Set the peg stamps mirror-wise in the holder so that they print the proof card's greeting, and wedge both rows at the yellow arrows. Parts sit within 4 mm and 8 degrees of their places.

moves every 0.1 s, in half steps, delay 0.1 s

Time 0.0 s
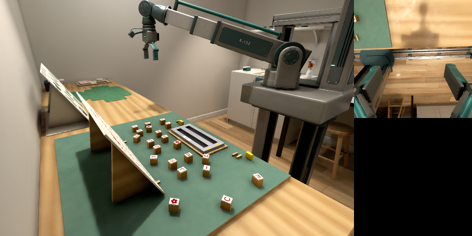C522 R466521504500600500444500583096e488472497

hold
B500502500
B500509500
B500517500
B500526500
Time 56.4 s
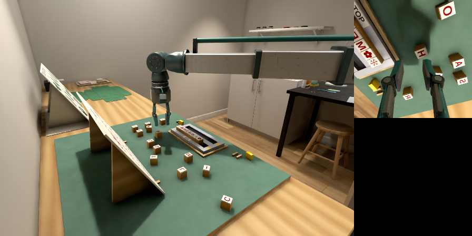C522 R481574423501600500402501481032e508517414

R429522547501522502500
R460516526502512501500
hold
hold
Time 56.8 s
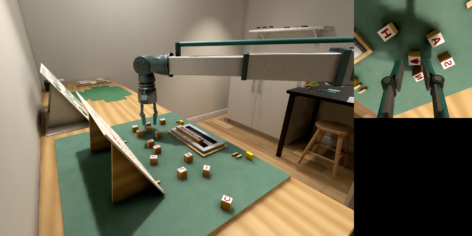C522 R470577430500600500400500493032e494520422

hold
hold
R500514500
R500526500
R500530500
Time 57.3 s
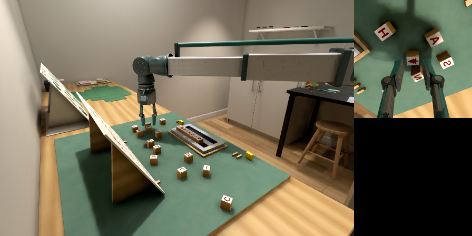C522 R470579430500600500400500493032e493521422

R500526500500500500480
R500516500
hold
hold
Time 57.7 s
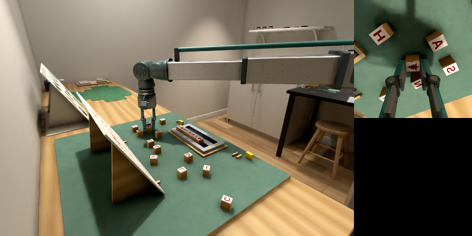C522 R470582430500600500400500493022e493524422

hold
hold
R502498499500502500500
R510480492500514500500
R523458484500532500500
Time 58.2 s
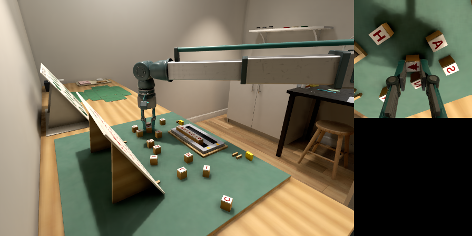C522 R470582430500600500400500493021e493524422

R544438468500562500500
R566434456500590500500
R582450443500610500500
R590472437500622500500
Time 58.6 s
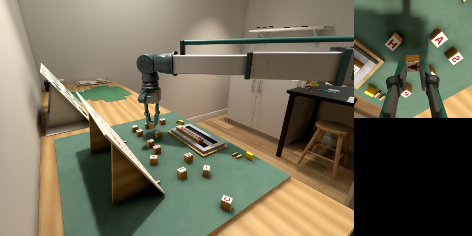C522 R476574426500600500403500523021e499517418

R592490436498628499500
R592498436498630499500
R592500436500630500500
R593500434500630500500
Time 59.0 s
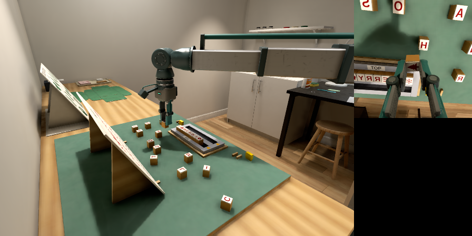C522 R493570414500600500449500586021e519514406

R593500434500632500500
R593500434500632500500
R593500434498632499500
R590500435498628499500
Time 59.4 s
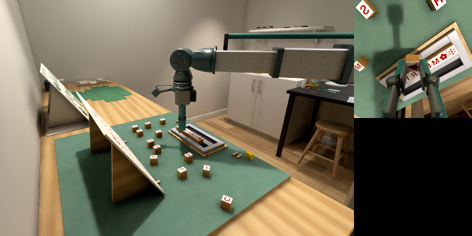C522 R508570403500600500521500598021e534514396

R582500443498618499500
R569502451500600500500
R549514466500570500500
R528526481500540500500
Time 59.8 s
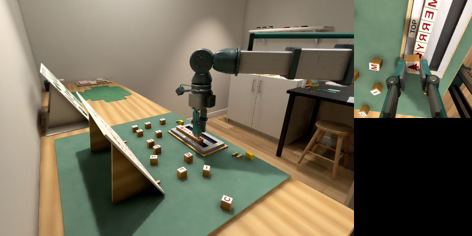C522 R521571394500600500576500565021e547514388

R512532493
R505532497
R502522499500502500500
R500512500500502500500
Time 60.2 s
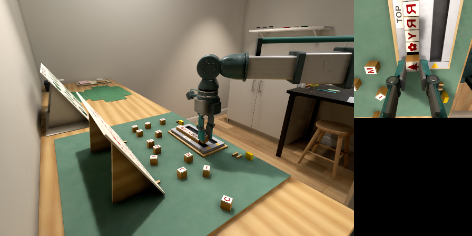C522 R524576392500600500583500556021e548518387

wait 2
R500500500
hold
R499500502
R497504503
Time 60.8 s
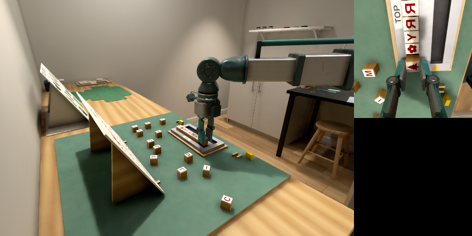C522 R524577392500600500583500555021e548519387

R496506505
R496510505
R496512505
R497514503
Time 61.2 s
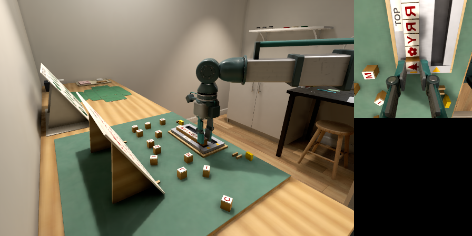C522 R523578393500600500583500555021e548520388

R497514503
R499512504
R499508502500500500511
hold
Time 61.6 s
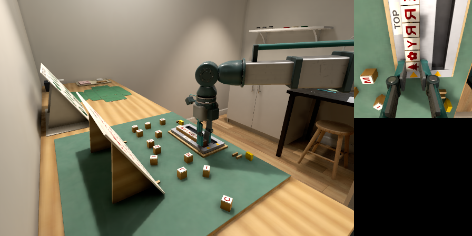C522 R523580394500600500583500555021e547522388

hold
hold
hold
hold
R500482500
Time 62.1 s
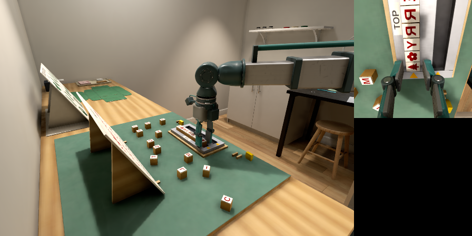C522 R523580394500600500583500555032e547522388

R501466498500498500500
R502460486500486500500
R503466468500470500500
R505478435500440500500
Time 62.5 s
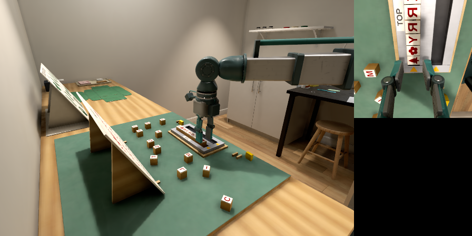C522 R523575392500600500579500561032e548517387

R507488405500412500500
R512496381500390500500
R512500371500380500500
R512500364500376500500
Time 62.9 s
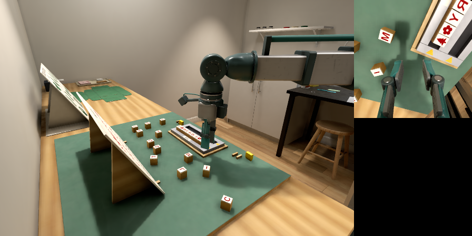C522 R525573374500600500535500594032e550516372

R512500364500374500500
R513500362500372500500
R512502364498372499500
R513508367498376499500
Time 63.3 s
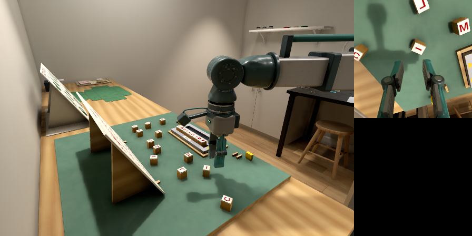C522 R527573352500600500464499593032e552516353

R511514377498382499500
R511520399500406500500
R507522427500432500500
R505516460500460500500
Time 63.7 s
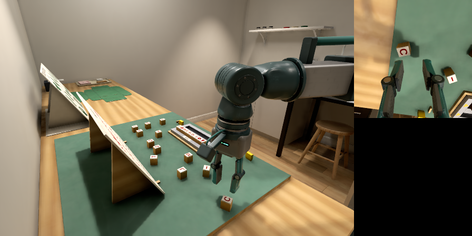C522 R528576335500600500421500561032e553518340

R501510482
hold
hold
hold
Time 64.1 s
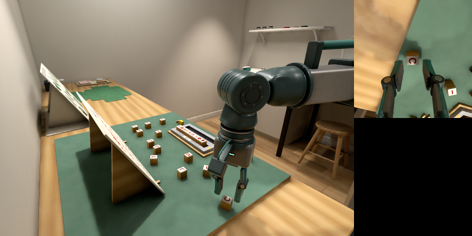C522 R529577331500600500414500551032e553520336

R500512500
R500524500
R500528500
R500524500500500500480
R500516500
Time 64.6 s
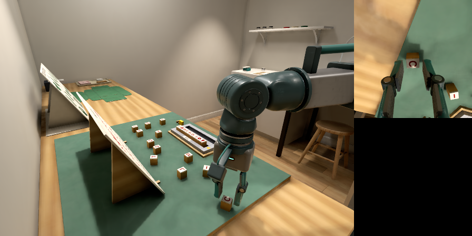C522 R529581331500600500414500551032e553523336

hold
hold
hold
hold
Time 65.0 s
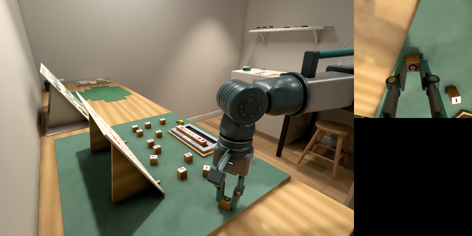C522 R529582331500600500414500551022e553524336

R499496502500502500500
R497478518500510500500
R493458540500524500500
R488440582500548500500
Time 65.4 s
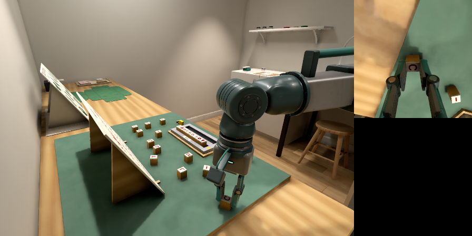C522 R528581332500600500415500552021e553523336

R483434618500570500500
R477450645500586500500
R475472659500594500500
R474490665500598500500
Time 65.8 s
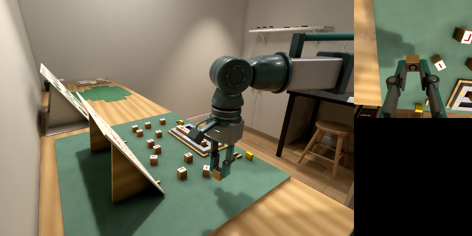C522 R526572349500600500437500578021e551515350

R475498667500600500500
R475500667502600501500
R475500667502600499500
R473500667502600499500
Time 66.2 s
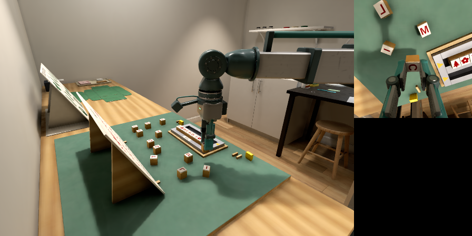C522 R521570380500600499496501600021e545514380

R473500667500600500500
R473500667500600500500
R474504665502598501500
R478514649502588501500
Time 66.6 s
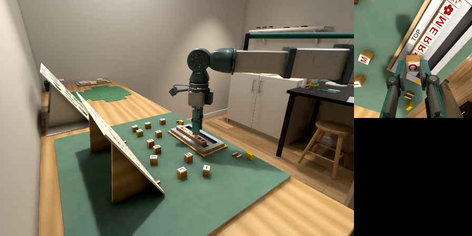C522 R517570404500600499545501589021e541514398

R482526628502574501500
R487532588500552500500
R493532550500530500500
R496522522500514500500
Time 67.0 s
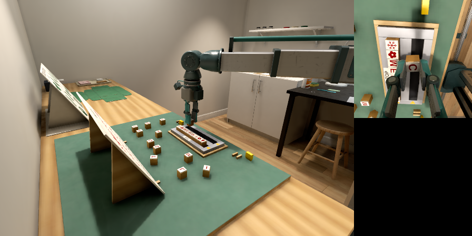C522 R513574426500600499580501561021e537517417

hold
hold
hold
hold
